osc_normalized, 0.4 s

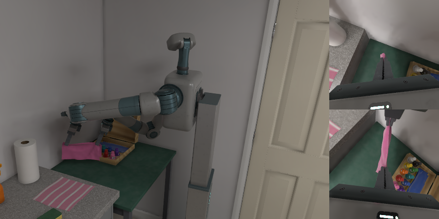R 586 2 219, 39 2 -92, 39 -91 14, 2. L 763 81 218, 39 2 -92, 39 -91 14, 2. Base. Camera -265 1484 1073, 25 -91 -34, -96 -29 6

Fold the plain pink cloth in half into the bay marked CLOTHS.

[0.000, 0.000, 0.000, 0.000, 0.000, 0.000, 0.95, 0.000, 0.000, 0.000, 0.000, 0.000, 0.000, 0.95, 0.043, -0.064, -0.346]
